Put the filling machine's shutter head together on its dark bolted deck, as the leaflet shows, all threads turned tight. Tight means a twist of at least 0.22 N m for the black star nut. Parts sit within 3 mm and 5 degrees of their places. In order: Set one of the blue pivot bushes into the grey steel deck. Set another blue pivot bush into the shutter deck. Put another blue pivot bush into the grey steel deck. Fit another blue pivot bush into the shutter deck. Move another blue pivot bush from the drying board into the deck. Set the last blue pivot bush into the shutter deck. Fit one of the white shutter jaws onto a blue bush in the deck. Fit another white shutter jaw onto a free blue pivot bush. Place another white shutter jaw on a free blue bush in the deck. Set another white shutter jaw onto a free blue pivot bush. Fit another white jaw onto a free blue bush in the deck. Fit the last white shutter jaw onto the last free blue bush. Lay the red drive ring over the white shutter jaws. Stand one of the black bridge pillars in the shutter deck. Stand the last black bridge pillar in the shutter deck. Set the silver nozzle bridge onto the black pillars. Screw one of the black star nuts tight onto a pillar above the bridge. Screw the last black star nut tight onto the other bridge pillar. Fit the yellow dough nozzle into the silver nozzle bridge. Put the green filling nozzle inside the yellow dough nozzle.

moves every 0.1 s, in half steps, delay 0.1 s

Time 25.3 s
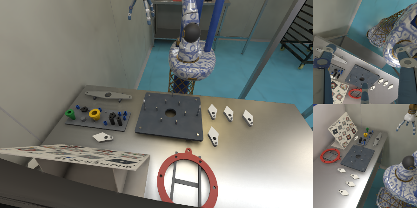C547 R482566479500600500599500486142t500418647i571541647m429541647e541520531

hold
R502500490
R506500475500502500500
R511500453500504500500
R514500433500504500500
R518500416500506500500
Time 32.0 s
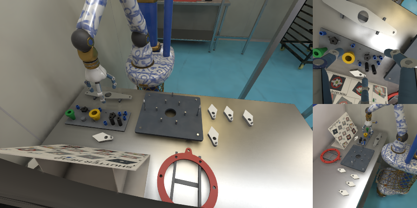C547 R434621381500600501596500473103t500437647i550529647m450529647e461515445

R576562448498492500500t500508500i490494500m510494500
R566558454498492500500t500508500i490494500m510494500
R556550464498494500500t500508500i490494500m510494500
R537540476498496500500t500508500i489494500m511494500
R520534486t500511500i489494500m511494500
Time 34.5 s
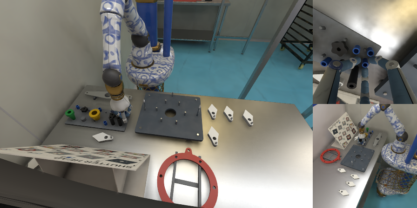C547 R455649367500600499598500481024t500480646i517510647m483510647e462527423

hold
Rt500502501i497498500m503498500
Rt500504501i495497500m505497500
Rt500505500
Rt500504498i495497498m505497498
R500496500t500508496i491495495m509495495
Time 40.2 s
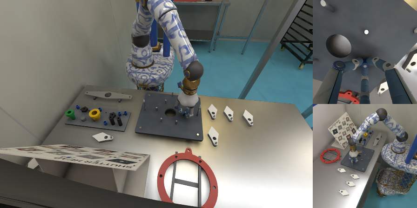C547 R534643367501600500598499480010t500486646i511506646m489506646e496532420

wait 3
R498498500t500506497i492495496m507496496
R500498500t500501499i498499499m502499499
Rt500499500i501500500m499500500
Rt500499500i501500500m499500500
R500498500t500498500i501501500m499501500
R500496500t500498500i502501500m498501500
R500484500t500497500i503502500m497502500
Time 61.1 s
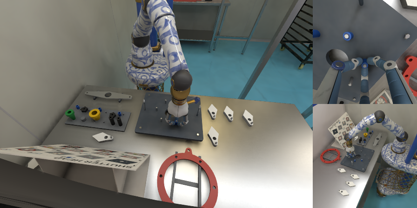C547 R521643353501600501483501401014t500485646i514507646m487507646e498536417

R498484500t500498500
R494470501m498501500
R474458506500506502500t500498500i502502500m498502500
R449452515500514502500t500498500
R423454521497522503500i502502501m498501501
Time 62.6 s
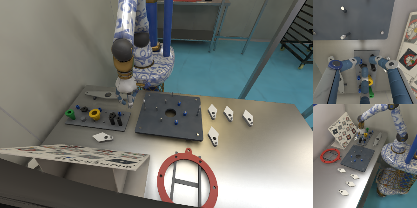C547 R462623369493600494435490425024t500480646i517510647m483510647e479516439

R386520529493530503500
R388520529493528504500
R388520529493528504500
R388520529493530504500
R388522529493530503500
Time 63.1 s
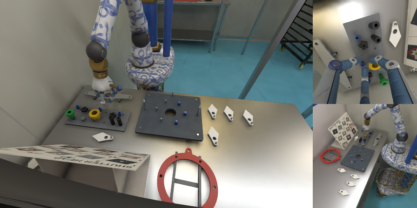C547 R432629376488599490417485446024t500480646i517510647m483510647e471516439

R388522529493530503500
R388520529491528502500
R388520529491528504500
R391520528491528504500
R402520524491526502500
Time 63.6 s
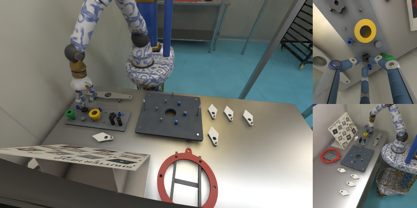C547 R402634384484598487407480470024t500480646i517510647m483510647e459520435

R417518521494522501500
R445522516496514501500
R470524507498508501500
R487520503
R498514501
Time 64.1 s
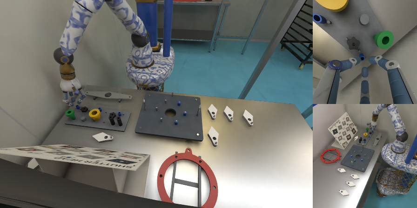C547 R386640388481597486403479485024t500480646i517510647m483510647e449525432

R502508500
hold
hold
R500498500
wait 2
R500514502498506500500
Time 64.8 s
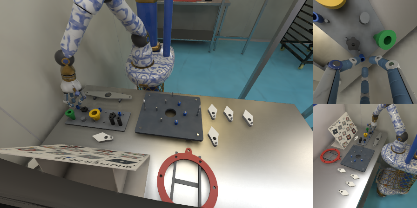C547 R386642388481597486403479485024t500480646i517510647m483510647e448526431

R500528502498510500500
R500532502
R500526500
R502518500
R500510500
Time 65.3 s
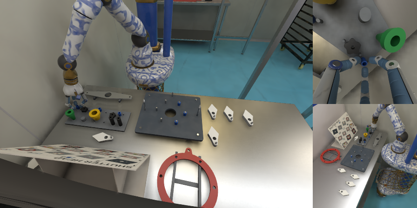C547 R386648388481597486403479490024t500480646i517510647m483510647e446528429

R500504500
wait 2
Rt500502501i497499500m502498500
Rt500504501i495498500m504497500
Rt500505500m505497500
Rt500502499i497498499m503499499
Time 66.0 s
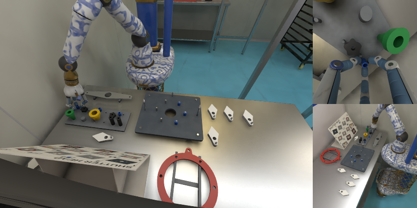C547 R386649388481597486403479489019t500482647i515509647m485509647e445529428

Rt500506497i493495496m508496496
Rt500503499i497498499m503498499
Rt500507497i492496496m508495496
Rt500510495i487493493m513493493
R500498500t500511495i486492492m515492492
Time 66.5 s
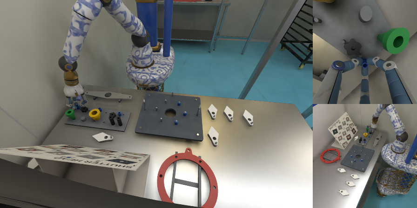C547 R386649388481597486403479489012t500485646i512507646m488507646e445529428

R500482500m514492492
R504466501
R529456501500500498500
R559456502i487493493
R590462501503500497500
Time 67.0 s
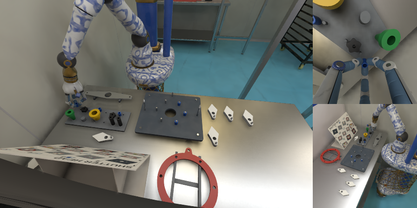C547 R388643389481597486403479489010t500486646i511506646m489506646e449526431

R613470500505500495500t500510495i488493493m512493492
R623474500505500495500m512493493
R625476501505500495500t500509496i488494494
R625476501i488494493
R625476501503500495500t500510495
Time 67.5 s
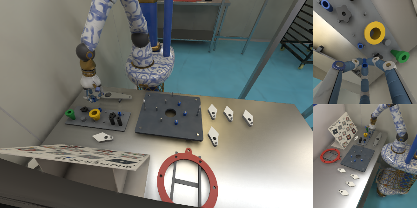C547 R417635389484598488402483489010t500486646i511506646m489506646e467517439

R625476501505500495500
R623476500505500495500
R623478500503500495500
R625476501504500493500
R625476501504500493500
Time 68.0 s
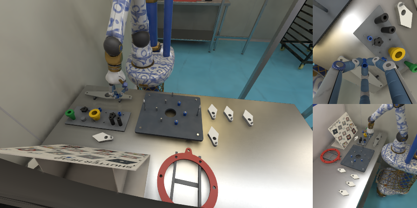C547 R450629389487599491402486489010t500486646i511506646m489506646e478512450

R626478499503500495500
R626484499505500495500
R626490499505500495500
R626506499504500493500
R621522500504500493500
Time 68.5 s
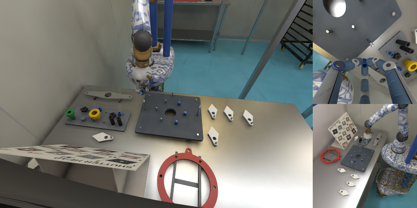C547 R483624389491599494401490488010t500486646i511506646m489506646e484511455

R607532501
R588532500501500494500
R562532500
R535530498
R515522497500500498500
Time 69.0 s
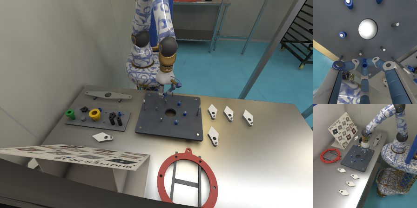C547 R508631389495600496401494488010t500486646i511506646m489506646e494514449

R504514501
hold
R498504500
hold
R500500500
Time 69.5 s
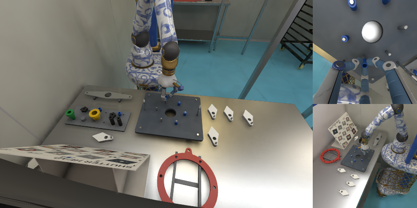C547 R510635389495600496401495488010t500486646i511506646m489506646e496515447

hold
hold
hold
R500502500498500500500
R501504502
R501506502498500500500
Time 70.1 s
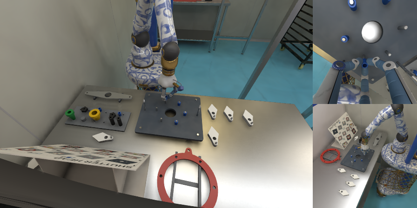C547 R510635389496600496401495488010t500486646i511506646m489506646e496515447

R500510500
R500512500
R500512500
R500510500
R500510500
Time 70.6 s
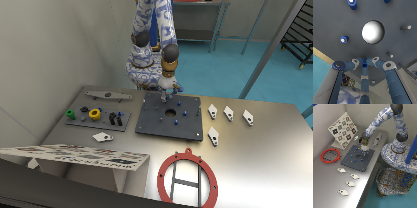C547 R510638389496600495401495488010t500486646i511506645m489506646e497516446

R500512500
R500512500
R500512500
R500512500
R500512500
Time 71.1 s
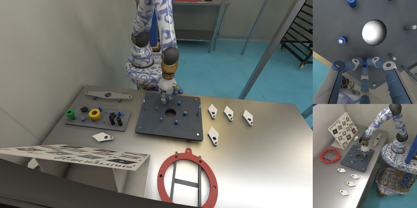C547 R510641389496600495401495488010t500486646i511506645m489506646e498517444

R500510500
R500506502
hold
Rt500511495i489493494m513493492
R500502500
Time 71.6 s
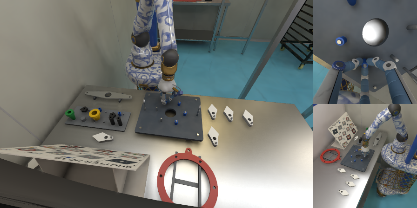C547 R510643389496600495401495488010t500486646i511506645m489506646e499518442

Rt500509496i490494495m512494494
R500500500t500504498i496498498m505497498
R500498500t500499500i500501500m499500500
Rt500499500i501501500m499500500
Rt500498500i501501500m499501500
R500498500t500498500i502501500m498501500
Rt500497500i502501500m497501500
R498486500t500498500m497501500
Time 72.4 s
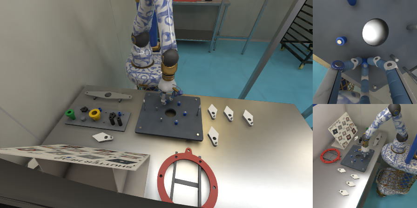C547 R510642389496600495401495488015t500483646i513508646m487508646e499518443

R498472500t500498500i502501500m497502500
R484456496500498500500i502501500
R467446492500494500500
R444438487502490499500
R426434482502488499500i501501500
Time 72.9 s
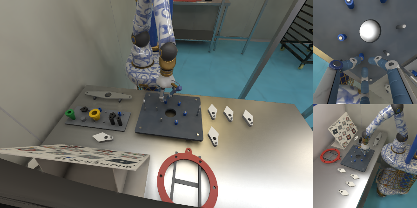C547 R507634388496600495401495487022t500481646i516509646m483510646e494515447

R413434477502486499500
R409438476502484500500
R405462477504482501500
R399490476504482501500
R397522476504482499500
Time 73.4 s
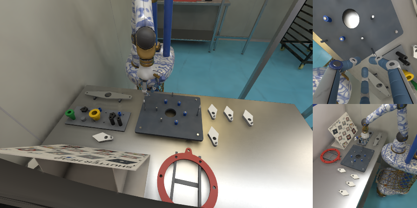C547 R485619383498600497404497473023t500481646i517510646m483510646e483511453

R401542476502482499500
R405552477502484499500
R407556476500484500500
R416554480500486500500e482530438
R430548483500488500500
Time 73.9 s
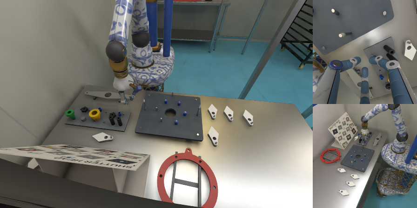C547 R459629377500600500409500459023t500481646i517510646m483510646e478516438

R453540489500492500500
R473534494500496500500
R488526497
R496516499
R500508500
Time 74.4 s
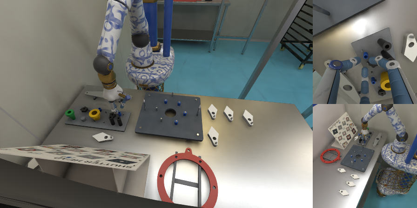C547 R447639375501600500412501453023t500481646i517510646m483510646e474522428

hold
hold
R500516498500498500500
R500532498
R499536498
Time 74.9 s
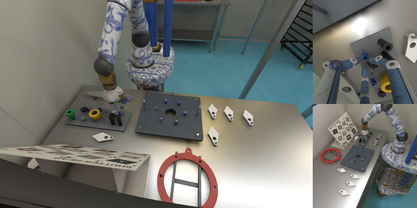C547 R447642374500600500412500452023t500481646i517510646m483510646e474523427

R498528500
R500520502
R500512500
R500506500
hold
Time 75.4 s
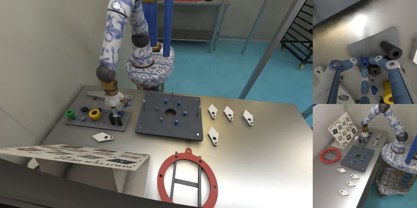C547 R447648374500600500412500452023t500481646i517510646m483510646e473526423

hold
Rt500499500
Rt500502500i499499500m502499500
Rt500504500i497498500m504498500
Rt500504500
Rt500505500i497498500m504498500
Rt500501500i500499500m501499500
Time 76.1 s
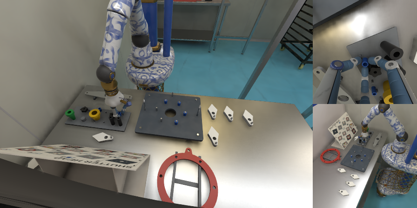C547 R447649374500600500412500452018t500482647i515509646m486508646e473526423

R500500498t500505498i495497498m505497498
Rt500508496i490494495m510494495
Ri491495496m508495496
R500496500t500508496i491495495m509495495
R500484500t500507497
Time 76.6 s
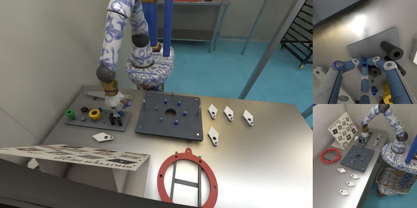C547 R447649374500600500412500452011t500486646i512507645m489506646e473526423

R502468500
R517452496i492495496
R537442490
R562438482
R580436476
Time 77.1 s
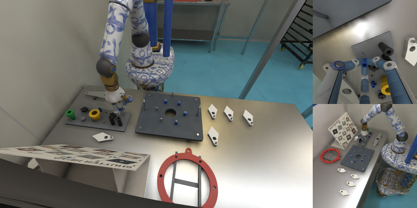C547 R451639373500600500412500452011t500486646i512507645m489506645e476522428

R588440474t500508496i490494494m510494494
R593448473t500510496i488493494m511493494
R599468472t500511495i487493493m513493493
R603488471500502500500t500509496i489494494m511494494
R606506470t500507496i491495495m509495495
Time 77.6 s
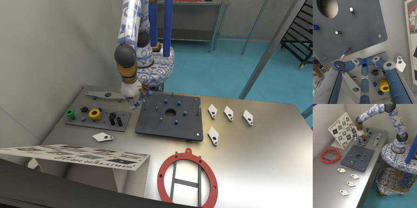C547 R474626366500600500412500452010t500486646i512507645m489506646e485519434

R604516469t500506497i492495496m508495496
R591522472
R575522479t500507497
R553524486m509495495
R529524490
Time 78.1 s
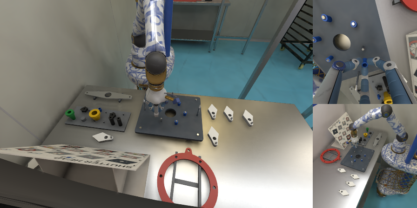C547 R499629359500600500412500453011t500486646i512507646m489506646e495525428

R511520496
R502512500
R500506502
hold
hold
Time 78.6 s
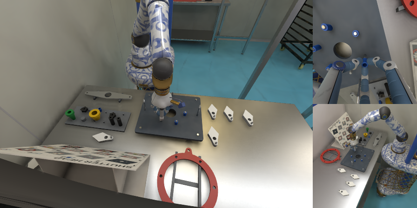C547 R503634358500600500412500453011t500486646i512507646m489506646e497527426

R500500500
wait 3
R498502501499500498500
R496504501497500497500
R496506501497500497500
R500510500
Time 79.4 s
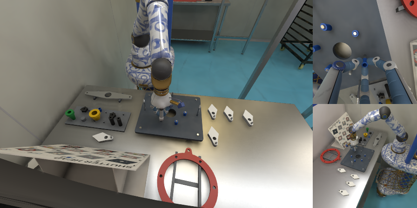C547 R503634358501600499412500453011t500486646i512507646m489506646e497527426

R500512500
R500512500
R500510500
R500510500
R500512500
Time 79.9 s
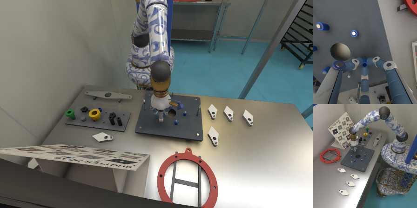C547 R503637358502600498412501453011t500486646i512507646m489506646e497528425

R500512500
R500512500
R500512500
R500512500
R500510500
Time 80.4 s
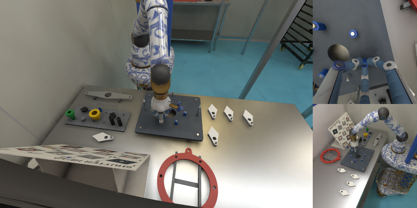C547 R503641358502600498412501453011t500486646i512507646m489506646e497529424

R500510500
hold
hold
R500500500t500508496i490493494m511495494
hold
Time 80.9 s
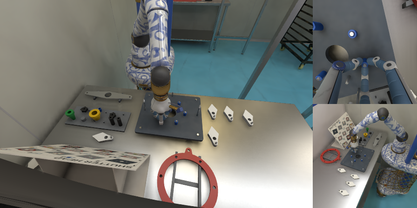C547 R503642358502600498412501453011t500486646i512507646m489506646e497530423

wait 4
Rt500504498i494496497m506497497
R500498500t500501500i499500500m501500500
Rt500499500i501500500m499500500
Rt500499500i501501500m499501500
Rt500498499i502501499m498501499
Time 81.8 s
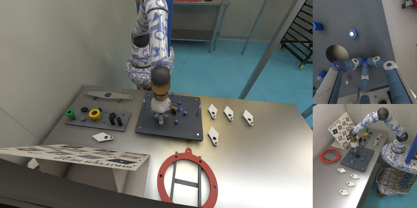C547 R503642358502600498412501453013t500485646i514507646m488507646e497530423

R500496500t500497500i502501500
R500482500i502501500m498501500
R496468501m497502500
R476456507500494502500t500498500i502501500m497502501
R454448514499490504500i501501501m497501501
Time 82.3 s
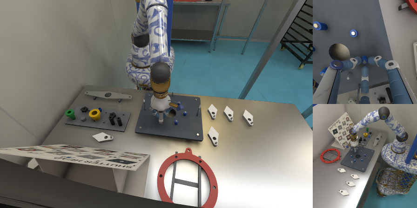C547 R502638358502600498412500452019t500482646i516509646m485509645e497528425

R427444522497484503500i501501501m498501501
R409446528497480505500
R398450531499478506500
R396456531498478508500
R394480532498478508500
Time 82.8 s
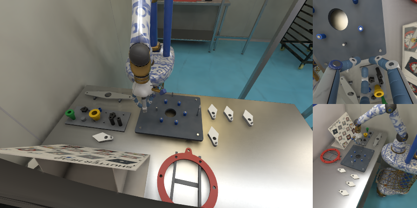C547 R480624364498600495421496439023t500480646i517510647m483510646e487519435

R392506532498478508500
R392524532500478508500
R392530532500476508500
R392532532498476508500
R392532532498478510500
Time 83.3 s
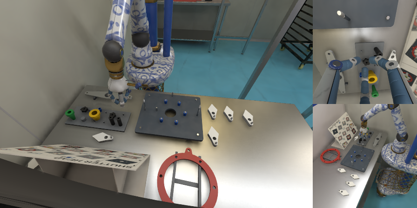C547 R452627373493600493436490424023t500480646i517510647m483510646e477516439

R392532532500478510500
R394532530500478508500
R405530529500480508500
R422528525498484508500
R449528517499488506500
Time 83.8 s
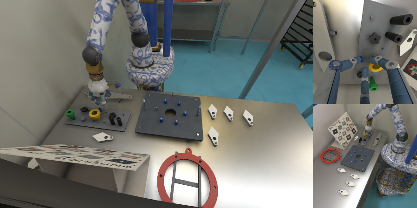C547 R425636381488599490453486413023t500480646i517510647m483510646e467518437

R471528508
R487522503500498502500
R496514501
R500506500
hold
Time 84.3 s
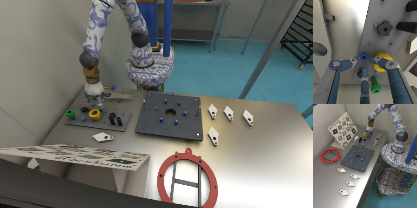C547 R419641383486598489457484411023t500480646i517510647m483510646e462520434

hold
hold
R501514502493496511500
R503530503487492522500
R504532501490492518500
R502526500
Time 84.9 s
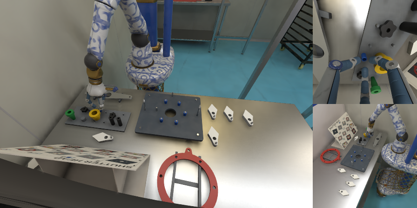C547 R419644383479597484461477411023t500480646i517510647m483510646e464520432

R498518500
R500510500
hold
R500502500
hold
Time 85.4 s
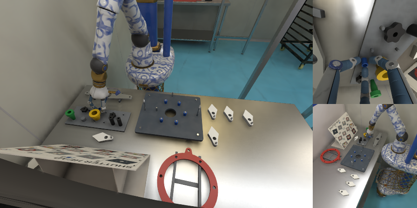C547 R419649383477596482463474411023t500480646i517510647m483510646e464522430

hold
Rt500502500i497499500m502499500
Rt500504500i495497500m504498500
hold
Rt500504500m504498500
Rt500502499i496497498m504498498
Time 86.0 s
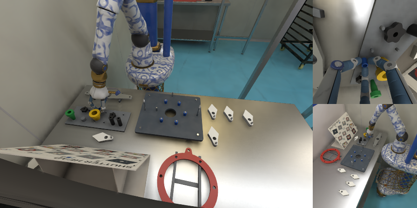C547 R419649383477596482463474411016t500483646i513508647m486508646e464522430

Rt500506497i490494495m509495495
Rt500510495i485492491m513492492
Rt500510495
R500496500t500510495
R500484500
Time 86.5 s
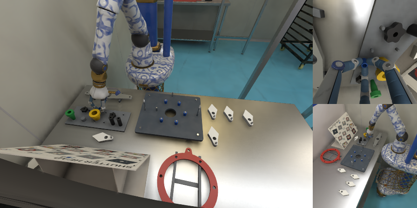C547 R419649383477596482463474411010t500485646i511506646m488506645e464522430

R504468499
R523454497500498498500
R548448497503496497500
R574448493505492497500
R594452492507490496500
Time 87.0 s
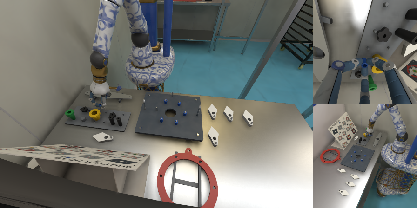C547 R424640382478596483464475410010t500486645i510506646m488506645e468518436

R603454490508490494500
R605454490508490494500i488492493
R605454490508488494500
R605454490508488494500
R605452490508488492500
